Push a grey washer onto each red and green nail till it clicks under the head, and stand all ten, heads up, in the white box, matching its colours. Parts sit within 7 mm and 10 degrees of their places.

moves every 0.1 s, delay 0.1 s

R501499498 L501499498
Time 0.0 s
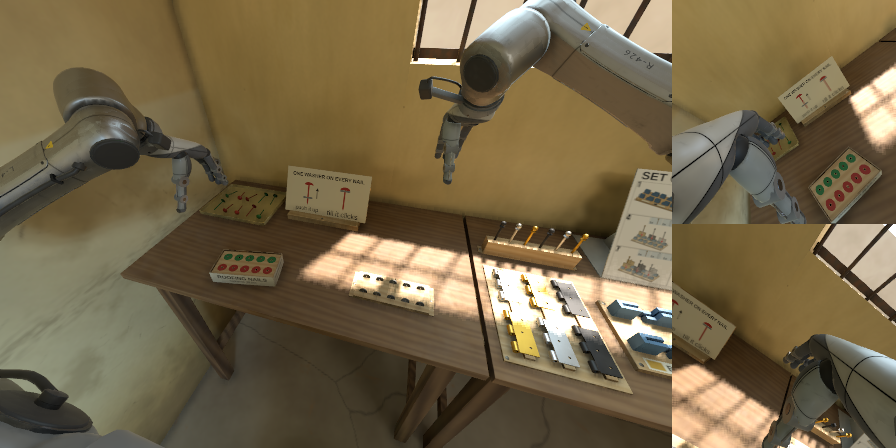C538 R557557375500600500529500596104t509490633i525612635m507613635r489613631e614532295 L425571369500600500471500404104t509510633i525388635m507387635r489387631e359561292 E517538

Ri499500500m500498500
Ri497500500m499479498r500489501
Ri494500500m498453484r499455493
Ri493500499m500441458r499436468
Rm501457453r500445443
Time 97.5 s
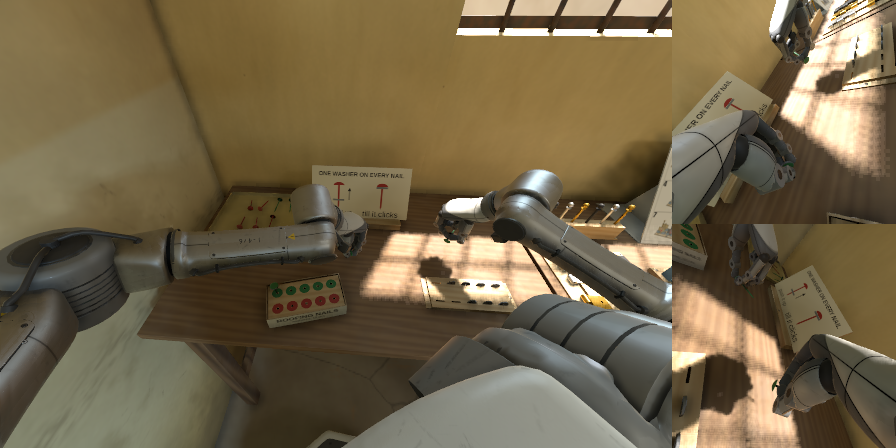C543 R575619366514598512428501570000t519545622i520557623m507548569r489546562e634588272 L508624358496600503428500431002t517460633i526442635m507442635r488453560e417562292 E466543

R439500505487496513500t499505498 L478481488504527506500t500479492
R440504502489497512500t499505497e481511544 L478481488504527506500t501479492
R440508499491498510500t499505497e478517538 L478482489503528506500t501479492
R440511494493498508500t499505497e476520533 L478484489503528506500t501478492
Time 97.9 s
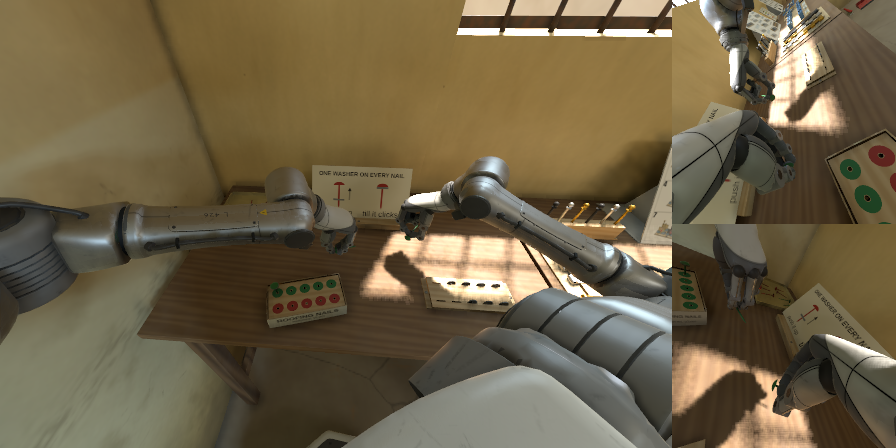C543 R546619368493599490424501565000t519545622i520557623m507548569r489546562e630588293 L498616354490599514405495468002t517460634i526442635m507442635r488453560e409549291 E466543

R440514489494498507500t499505498e474524527 L477486489504528506500t500478492
R441517484496499506500t499505498e472529521 L476489488504527506500t500479491
R447518481498499504500t499505498e471531515 L477491488503527506500t500479491
R459518482t499505497 L477493488503528507500t500479491
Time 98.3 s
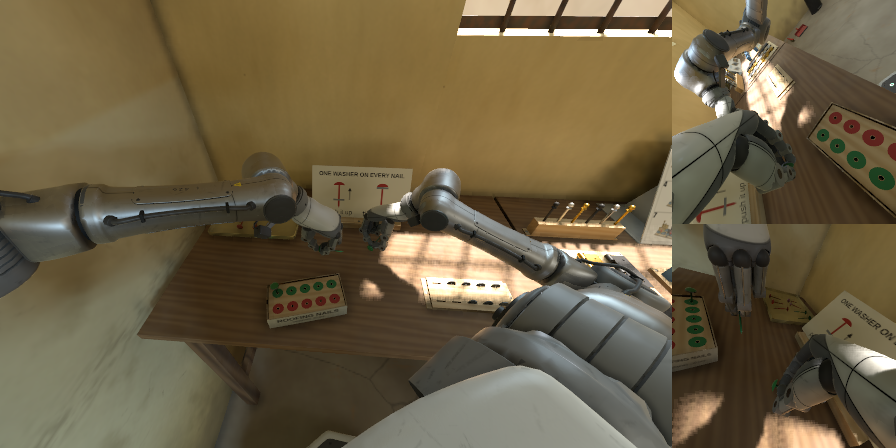C543 R521626363486597482423501564000t519545622i520557623m507548569r489546562e619597305 L488611350490597524401488507002t517460634i526442635m507442635r488453560e403543288 E466543

R474517486t499505497 L477495489503528507500t500479492
R488513492500500501500t499505497 L477497489504527506500t500479492
R496509496t499505497 L477499489504527506500t500479492
Rt499505498 L476500489503528507500t500479492e496498498
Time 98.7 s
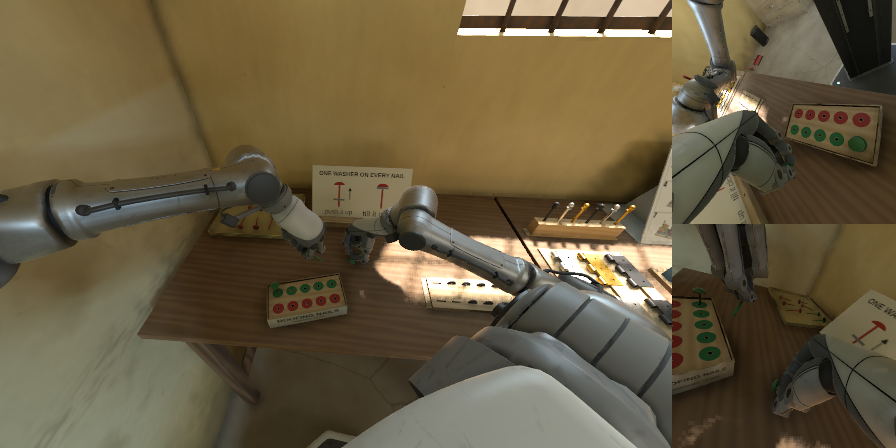C543 R512632358485597481423500563000t519545622i520557623m507548569r489546562e612606307 L479609346493594534413478544002t517460634i526442635m507442635r488453560e399543286 E466543

Rt499505498e499502499 L476500489503528507500t500478492
Rt499505498 L477500489504527507500t500478491
Rt499505497 L479501490503524506500t500478491
Rt499505497 L483499493502518504500t500479491e497494498
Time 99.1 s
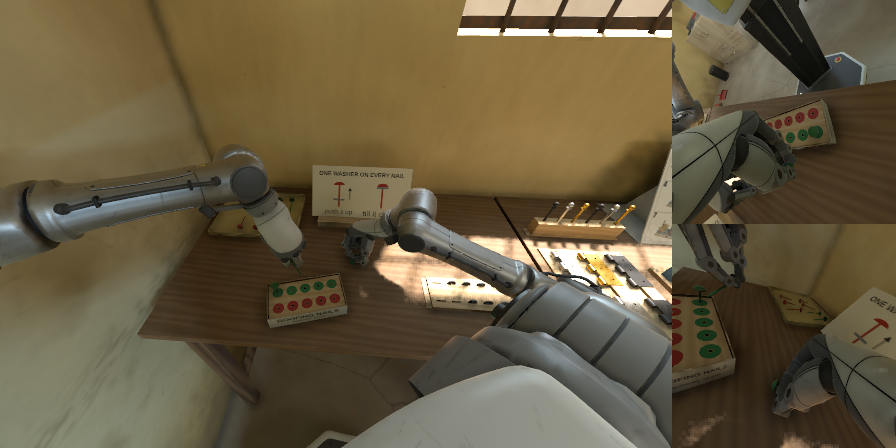C543 R512633358485597481423500563000t519545622i520557623m507548569r489546562e612607306 L470610343499591541439467572002t517460634i526442635m507442635r488453560e395543284 E466543

Rt499505497 L490500495501511503500t500479491e499497499
Rt499505498 L496499497501505502500t500479492e502499502
Rt499505498 Lt500479492
Rt499505498 Lt500479492
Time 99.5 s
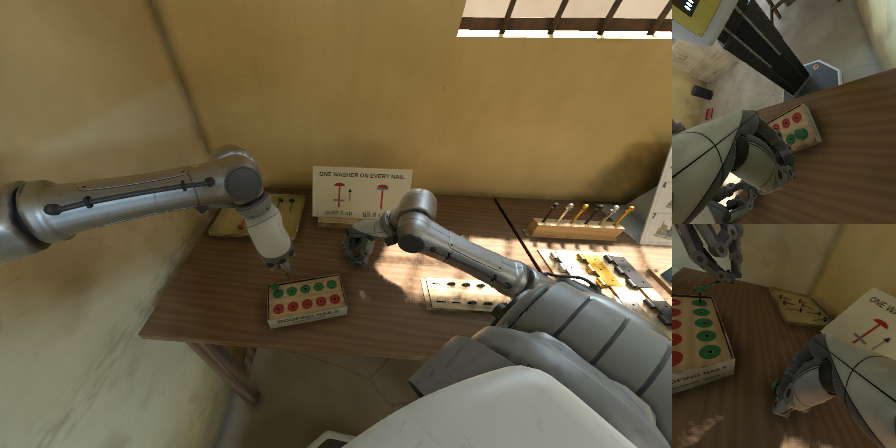C543 R512634358485597481423500563000t519545622i520557623m507548569r489546562e612607306 L466611341502591542451464580002t517460634i526442635m507442635r488453560e394543283 E466543

Rt499505497 L499500498t500479492
Rt499504497 Lt500478491
Rt499502499i500499500 L500498498502500502500t500478491
Rt500500501i500501500 L502496496506501504500t500478491
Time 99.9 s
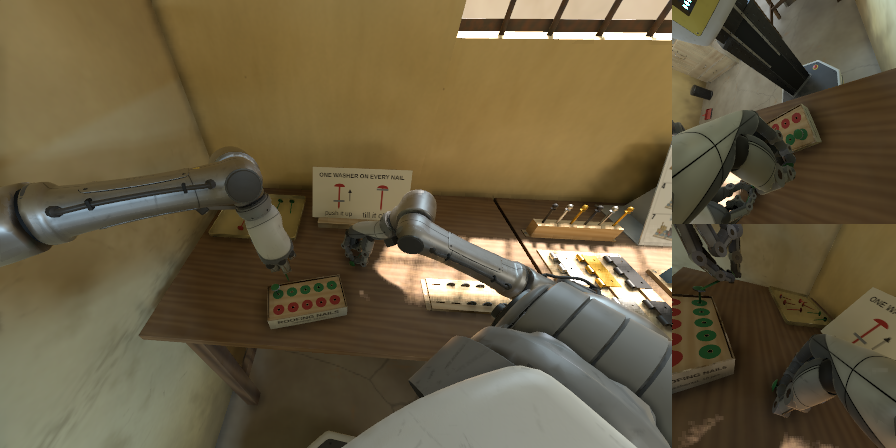C543 R512635358485597481423500563000t519545622i520557623m507548569r489546562e612607305 L466611341502590543451464579002t517460634i526442635m507442635r488453560e394542283 E466543

Rt500499500 L503494494511502506500t500479492
L505493491516502509500t500479492
R500495498t500498500i500501500 L506493489519503511500t500479492
R499490499t500497500i500503500m500500501r500500501 L507493489520503511500t500479492
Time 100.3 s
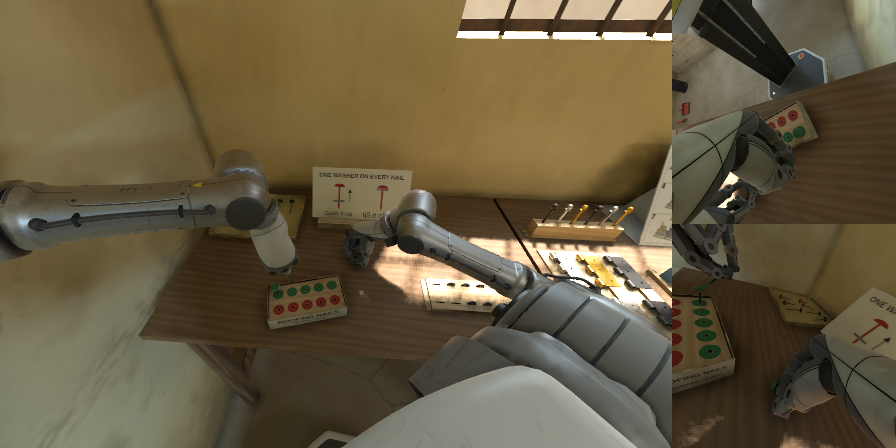C543 R512635358485597481423500563000t519544622i520558623m507548569r489546562e612607305 L467609340495583555457448574002t517460634i526442635m507442635r488453560e393538282 E466543

R494486504t499494500i499506500m500501504r500499505 L506496489519503511500t500478491
R486485511501498499500t499493500i499507500m500501505r501498507 L506499488519503511500t500478491
R474486521502496497500m500499507r501498507 L506502488519503512500t500478491
R462488531502494496500 L507505488520503512500t500479492
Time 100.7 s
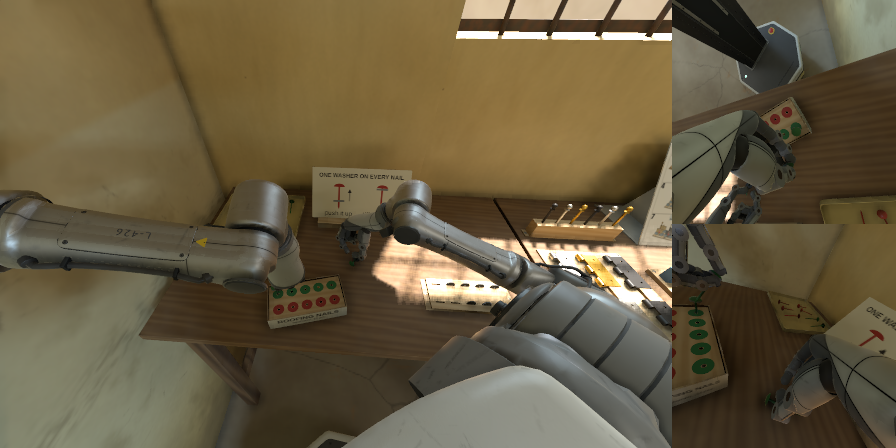C543 R508629362486597482421500562003t518538622i519564623m507549573r489544568e609605311 L469607336485559579473421554002t517460634i526442635m507442635r488453560e395533283 E466543

R455490537503493496500m500500503r500500502 L506507488520503511500t500479492
R452491538503493496500m500500502r500500501e447497547 L507509488519503511500t500479492
R452492538504493496500m500500502 L506509488517503510500t500479491
R453494539504493496500r500500501 L505509490514503508500t500478491
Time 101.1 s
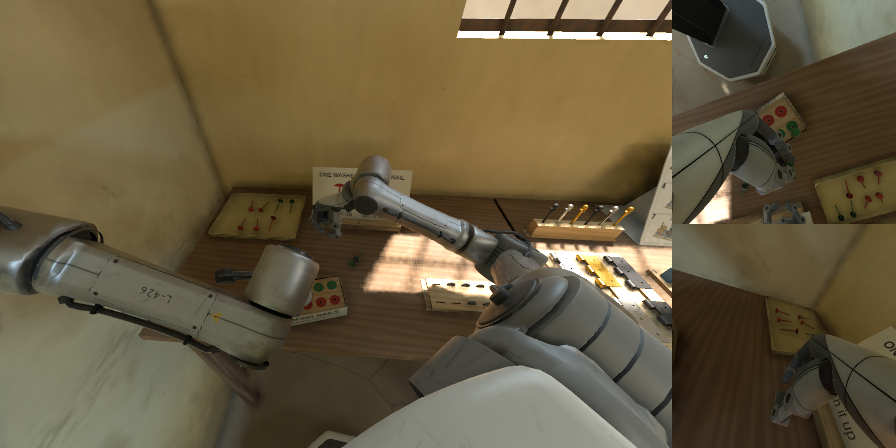C543 R490626378494598484416504554004t517536622i519566623m507548578r489543571e591603331 L472609332480532593490405531002t517460634i526442635m507442635r488453560e402537287 E466543

R453496540504493496500m500500502 L503507494509502505500t500478491
R453499541504493496500 L501505497t500479492
R455500542504493497500m500500501 L500504498t500479492
R457501543504493497500 L499503499t500479492
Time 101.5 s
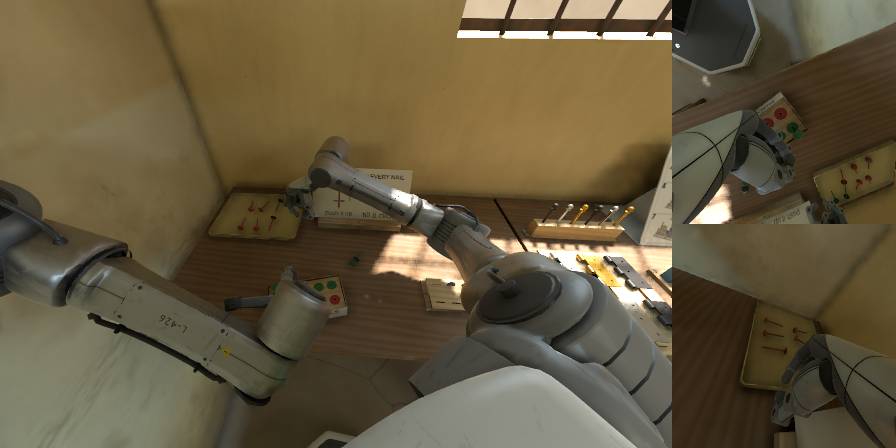C543 R470625396502599488411508544004t517536622i519566623m507547580r489543571e567598346 L473612331481521596496402521002t517460634i526442635m507442635r488453560e407542290 E466543

R460503545504494496500 L500503499t500479492
R462505546504494496500 L500503498t500479491
R469505539504494497500 L500504498t500478491
R479505528504496498500 L500504499t500478491
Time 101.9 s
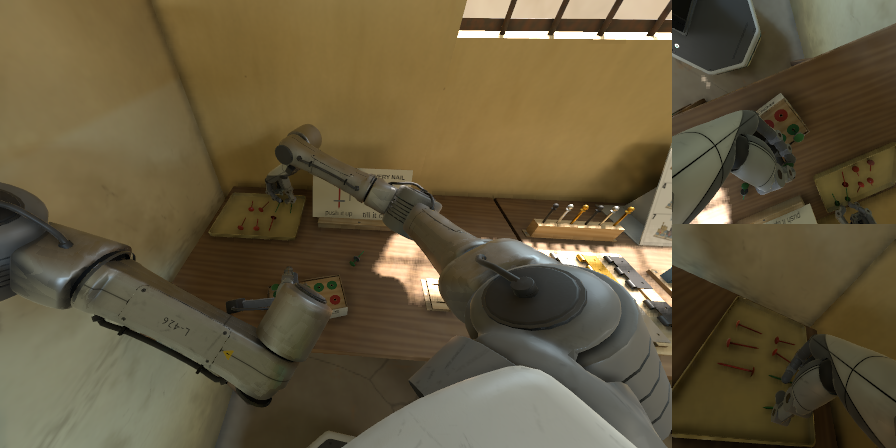C543 R454627415509599491407512536004t517536622i519566623m507547580r489543571e542588355 L474613330481521596496402521002t517460634i526442635m507442635r488453560e408543290 E466543

R490504516503498499500 L500503498t500479492
R497502505 L501502498t500479492
Lt500479492
Lt500479492
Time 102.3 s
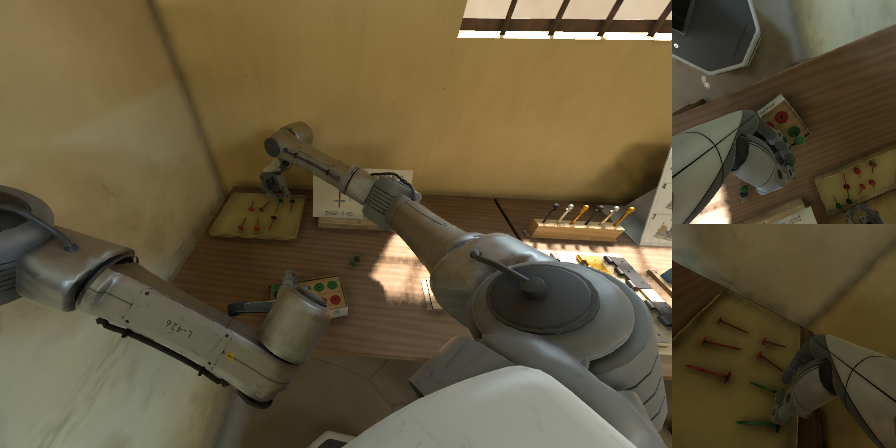C543 R451628422511599494407513533004t517536622i519566623m507547580r489543571e530583356 L474615330481521596496402521002t517460634i526442635m507442635r488453560e408544290 E466543

Lt500479491
Lt500478491
Lt500479491
Lt500479492
Lt500479492
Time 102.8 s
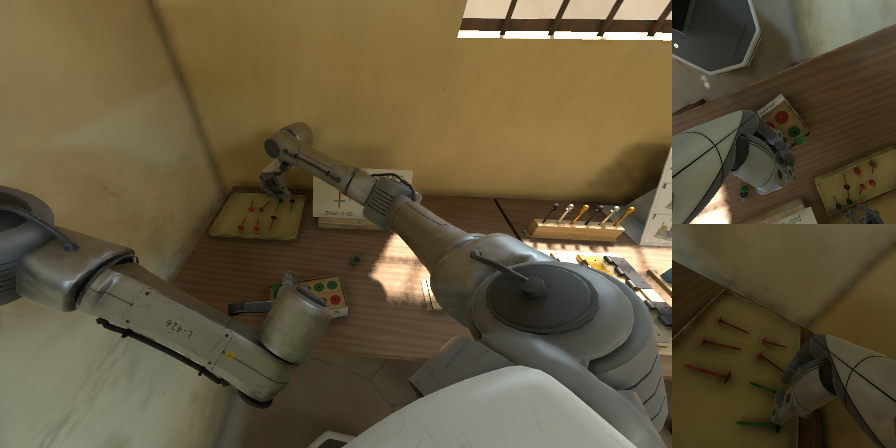C543 R450628422511599494407512533004t517536622i519566623m507547580r489543571e530583356 L474615330481521596496402521002t517460633i526442635m507442635r488453560e408544290 E466543

R501498498 Lt500479492
Lt500479492
Lt500479491
Lt500479491
Lt500479491
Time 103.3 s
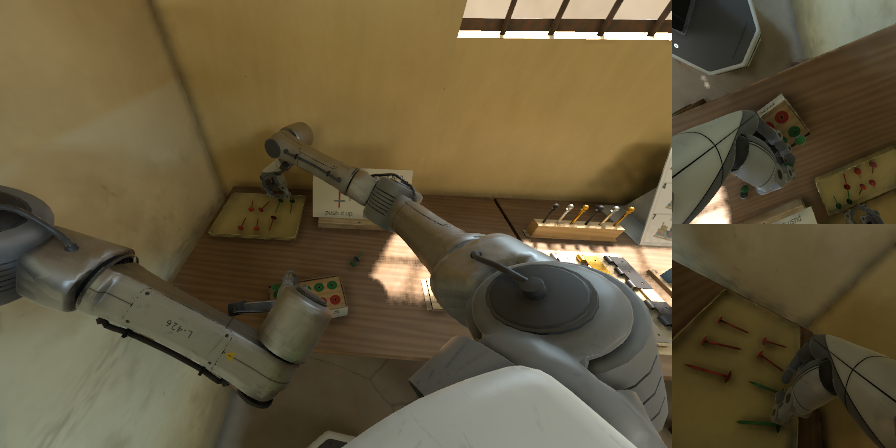C543 R451628422511599494407512533004t517536622i519566623m507547580r489543571e530583356 L474615330481521596496402521002t517460634i526442635m507442635r488453560e408544290 E466543

R500499498 Lt500479492
R500503498 L500501498t500479492
R499507499 L500502498t500479492
R499510499 L499502498t500479492
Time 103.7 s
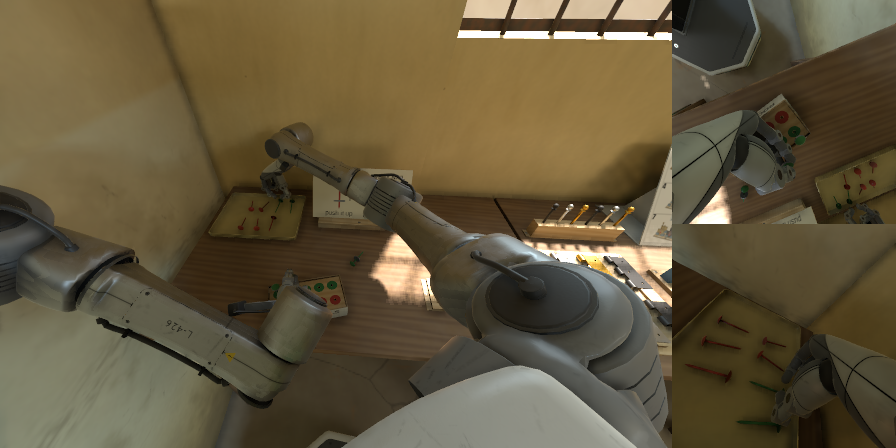C543 R451628421511599494407512533004t517536622i519566623m507547580r489543571e530584356 L474615330481521596496402521002t517460633i526442635m507442635r488453560e408545290 E466543

R499511499 L499501498t500479492
R500509499 Lt500479492
R500505499 Lt500479492
R500502498 Lt500479492
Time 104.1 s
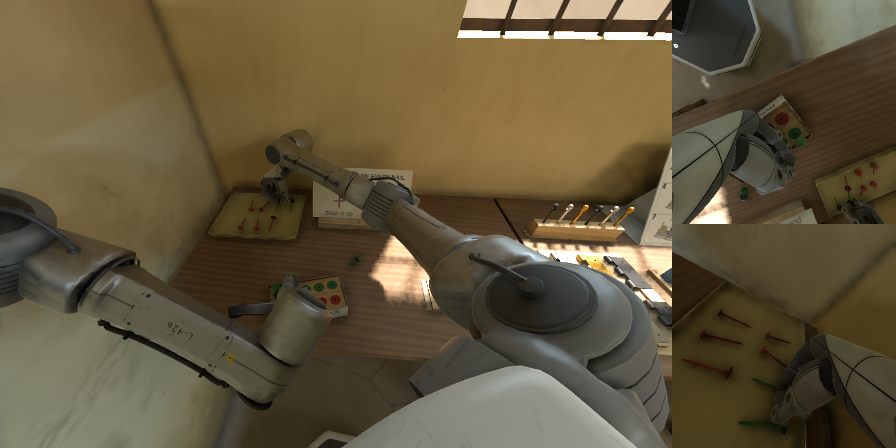C543 R450634422511599494407512533004t517536622i519566623m507547580r489543571e529585355 L474616330481521596496402521002t517460634i526442635m507442635r488453560e408545290 E466543

Lt500479492
Lt500479492
Lt500479492
Rt500502500i500499500 Lt499485494i497508497m499507496
Rt501505500i500496500 L500499499498500499500t500495499i499502499m500502499
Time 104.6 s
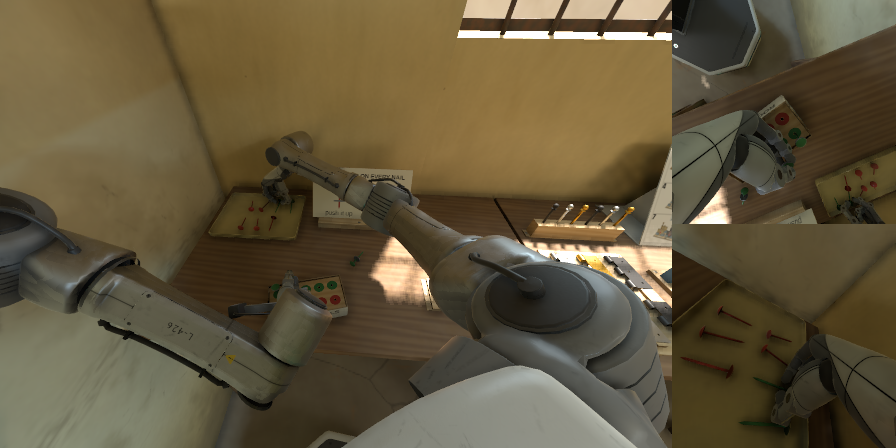C543 R450635422511599494407512533004t517536622i519566623m507547580r489543571e529586355 L474616330481521596496402521002t517460634i526442635m507442635r488453560e408545290 E466543

L500499499496500499500t500501500i500499500m500499500
Rt501505500i500496500 L499498500493500499500
Rt501505500i501496500 L499497500489500498500t500501500i500499500m500499500
Rt501505500i501496500 L498496501487499497500
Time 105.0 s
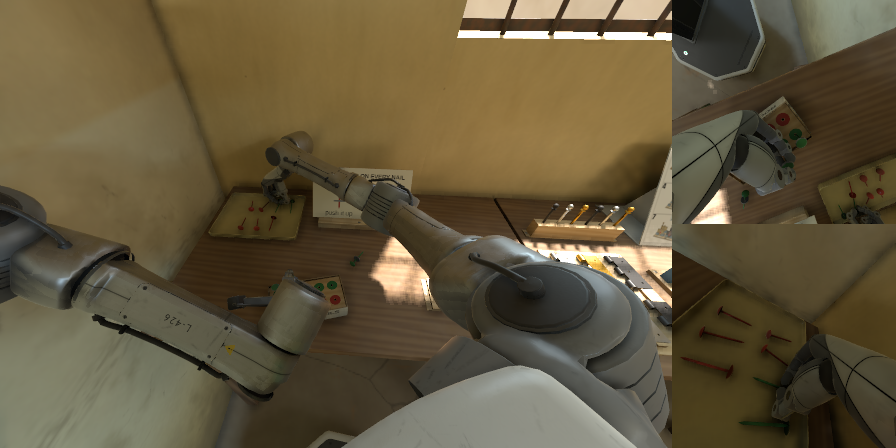C543 R450635422511599494407512533000t518541622i519562624m507547580r489543571e529586355 L473616330481529594495404529005t517462634i526440635m507440635r488453560e407544290 E466543

Ri501495500 L498497501487500497500t500503500i500497500m500497500
Rt500501500i499500500 L498499501485500497500t499506500i500492500m500493500r500502504
Rt500503498i500497498m500500499r500500499 L499501502484500497500t499506500r500501505
Rt500505497i500496497m500500496r500500497 L500501502486500497500t499503500i500495500r500501506
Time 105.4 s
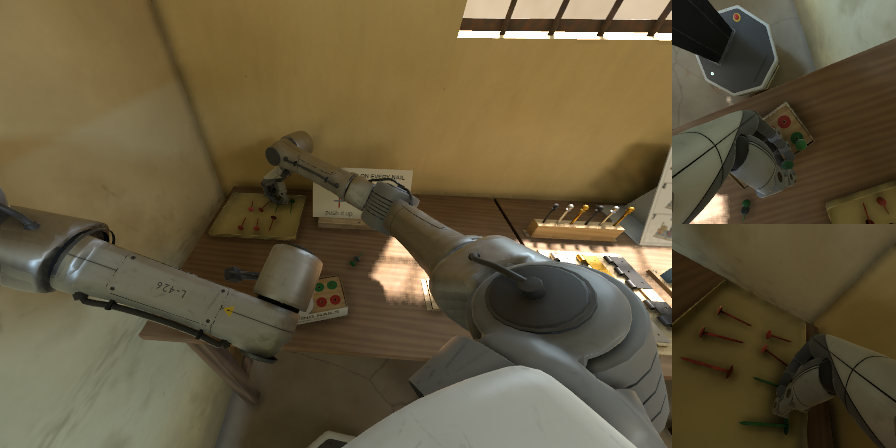C543 R450634422511599494407512533000t519544623i519560624m507547580r489543571e529586355 L473617331483549586491413548014t516466634i526435635m507435635r489454562e405538288 E466543

Rt500505498 L500501500489500498500t500499500r501501506
R501498498r500500497 L500501495494500499500t500499500
R501497498t500504499m500500497r500500497 L502500490i499500500r501502504
Rt500504499m500500497r500500497 L502497486
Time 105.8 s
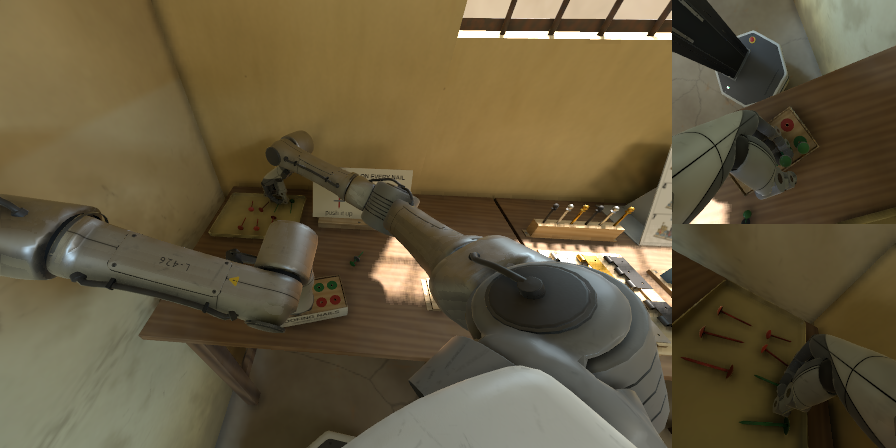C543 R450634422511599494407512533000t519546622i519558622m507547576r489543568e529586355 L473618330484560578488420559018t516467634i526432635m507432635r489455569e404536288 E466543

R499498499t500503499m500500497r500500497 L502493486r500501502
R499497499t500503499m500500497r500500497 L502486487
R500496498 L502480489
R501494498t500503499m500500497r500501498 L501479492
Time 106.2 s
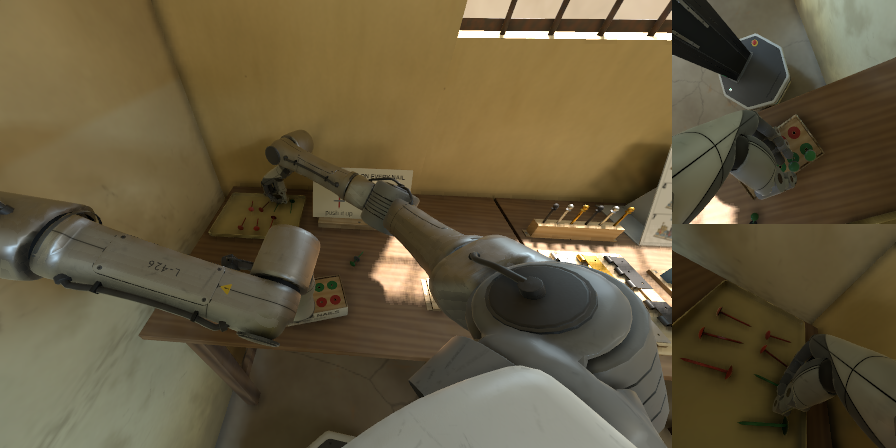C543 R450634422511599494407512533000t519546622i519558623m507547572r489544564e529585355 L474614325484560578488420559018t516467634i525432635m507432635r490457571e404534287 E466543

R500492498 L501484494
R500489498 L500491496
R500487498t500503498m500501499r500502499
R500487499
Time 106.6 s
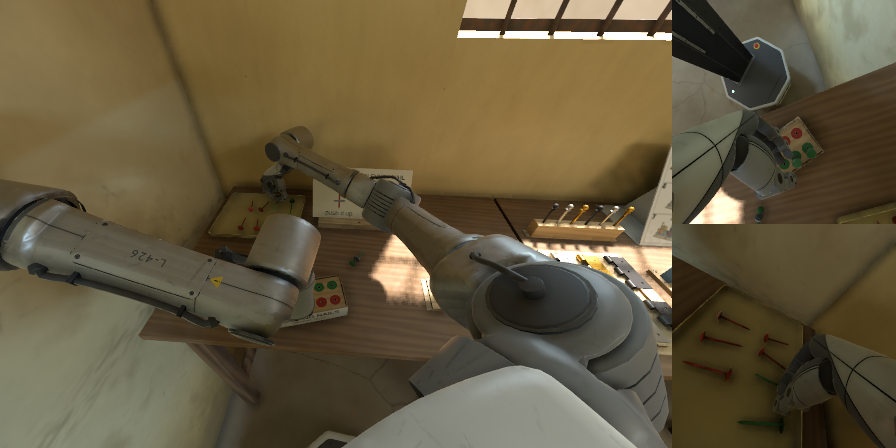C543 R450631422511599494407512534000t519546622i519558623m507547570r489544563e530584355 L475609323484560578489420559018t516467634i525432635m507432635r490457571e403529287 E466543

R499490499
R500494498 L500499499
R500497498
hold
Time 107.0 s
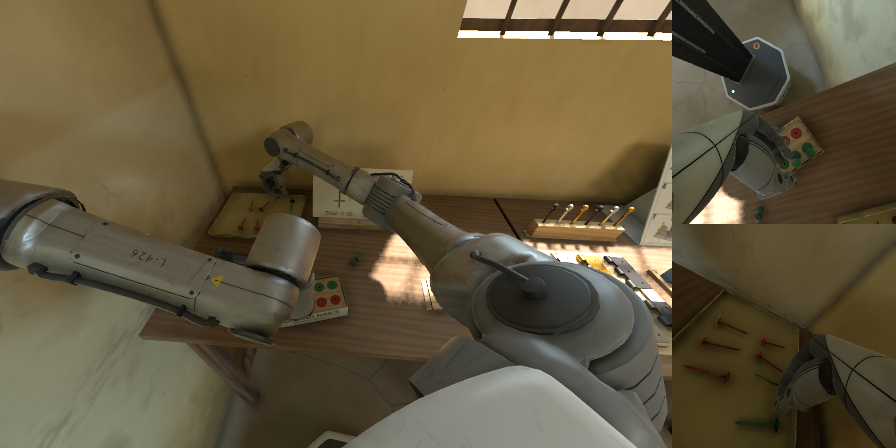C543 R450628422511599494407512533000t519546622i519558622m507548569r489546562e530583356 L475609323484560578488420559018t516467634i525432635m507432635r490457571e404529286 E466543

hold
R505498488500499501500 L503500501501496499500t500502500i500498500m499497500
R513497477t500504499 L506500503503491497500t499506500i500494500m499494500
R526497464499498501500 L512499506505484495500t499509500i500491500m500491500
R534495453498497501500 L516499510506478494500t499509500i500491500m500491500
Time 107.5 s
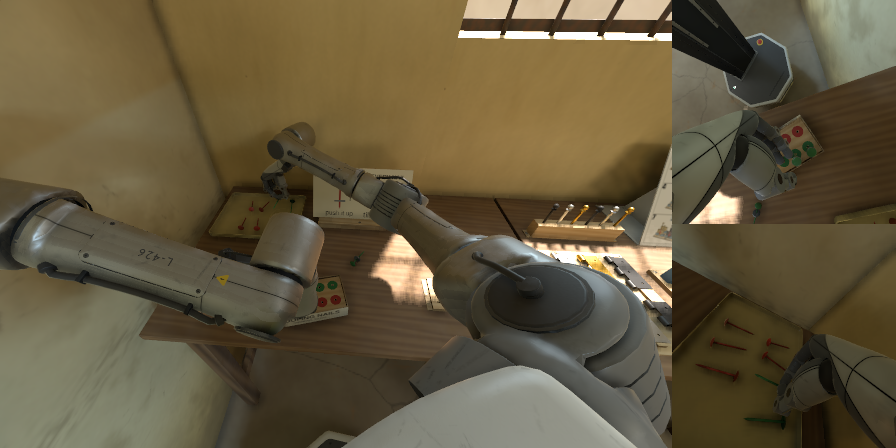C543 R452627419510599494406511533000t519546622i519558622m507548569r489546562e536586355 L476609324482560578485420558020t516468634i525431635m507431635r490457571e405530287 E466543

R541495450498497502500 L517500512507475492500
R544495453498497502500 L517499513507474491500
R547496457498497501500 L516499513506474489500
R550496460497496501500 L516499513505474489500
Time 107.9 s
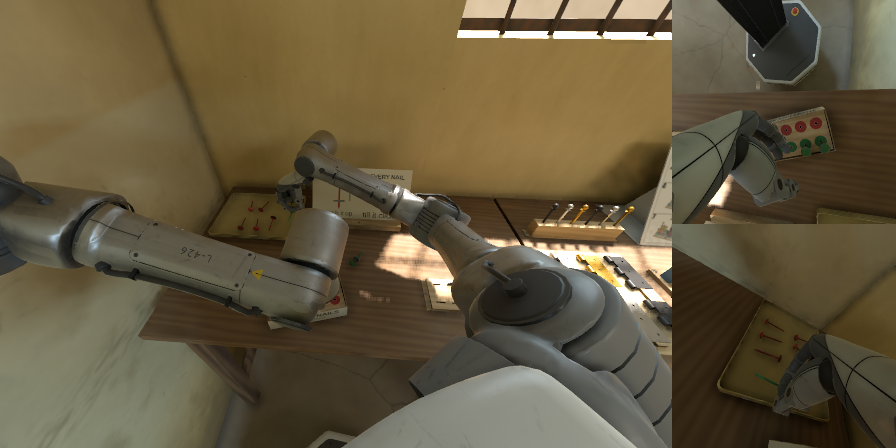C543 R468625399507600494405509529000t519546622i519558623m507548569r489546562e560594350 L481609329460555573457418539039t514477634i525421635m507421635r490457571e412535291 E466543

R552497464497496501500t499503498 L517499514505475488500
R554498468497497501500t499503498i500497499 L517499514505475487500
R556499471497497501500t499503498 L516501514504475486500
R558499473498496502500t499504498 L515502514503476486500
